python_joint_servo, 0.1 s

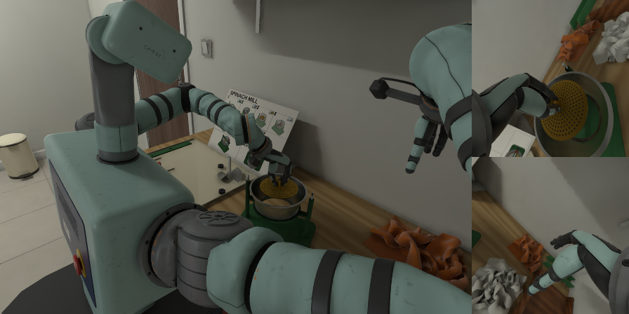R joints 80 99 -32 111 130 -109 74, 442 -347 397, 0 0 -100, 100 0 0, 81, tips 13 -10 103, 18 89 104, 3 89 105. L joints 96 40 -74 117 82 -91 104, 448 -38 178, 3 -2 -100, -90 43 -3, 3, tips 13 -30 104, 18 -48 105, 3 -44 105. Torso joints 230. Base. Camera -69 -441 629, 57 65 -50, 75 -66 0
right.servo_j([1.403, 1.725, -0.551, 1.945, 2.277, -1.906, 1.286])
right.gripper.move(0.081)
right.move_thumb(0.013, -0.010, 0.103)
right.move_index(0.018, 0.089, 0.104)
right.move_middle(0.003, 0.089, 0.105)
left.servo_j([1.680, 0.691, -1.298, 2.046, 1.439, -1.584, 1.824])
left.gripper.move(0.003)
left.move_thumb(0.013, -0.030, 0.104)
left.move_index(0.018, -0.048, 0.105)
left.move_middle(0.003, -0.044, 0.105)
torso.move(0.230)
base.move(0.000, 0.000, 0.000)

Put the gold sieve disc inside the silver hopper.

right.servo_j([1.402, 1.725, -0.550, 1.945, 2.277, -1.905, 1.285])
left.servo_j([1.671, 0.674, -1.321, 2.047, 1.410, -1.601, 1.852])
left.gripper.move(0.000)
left.move_thumb(0.014, -0.041, 0.101)
left.move_index(0.017, -0.039, 0.101)
left.move_middle(0.004, -0.041, 0.104)
